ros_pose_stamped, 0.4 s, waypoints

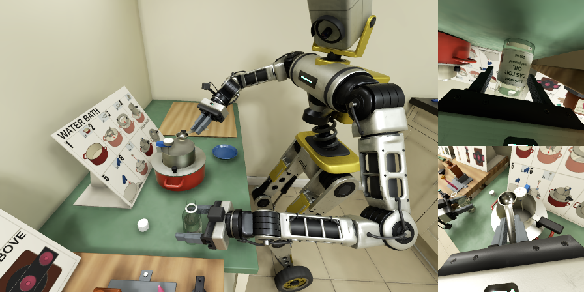R 488 1 179, 65 50 -57, 61 -79 0, 16. L 525 306 62, 89 -33 -31, 35 94 0, 73. Base. Camera 496 646 530, -12 -83 -55, -99 12 3
right_pose: {position: {x: 0.4879, y: 0.0011, z: 0.1786}, orientation: {x: -0.838, y: -0.287, z: -0.439, w: 0.149}}
right_gripper: {position: 0.0162}
left_pose: {position: {x: 0.5252, y: 0.3056, z: 0.0622}, orientation: {x: 0.143, y: 0.796, z: -0.105, w: 0.579}}
left_gripper: {position: 0.0725}
base: {forward: 0.0000, left: 0.0000, turn_left: 0.000}

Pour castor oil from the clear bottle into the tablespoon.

right_pose: {position: {x: 0.4880, y: 0.0002, z: 0.1790}, orientation: {x: -0.838, y: -0.286, z: -0.438, w: 0.151}}
right_gripper: {position: 0.0088}
left_pose: {position: {x: 0.5246, y: 0.3049, z: 0.0631}, orientation: {x: 0.145, y: 0.796, z: -0.103, w: 0.578}}
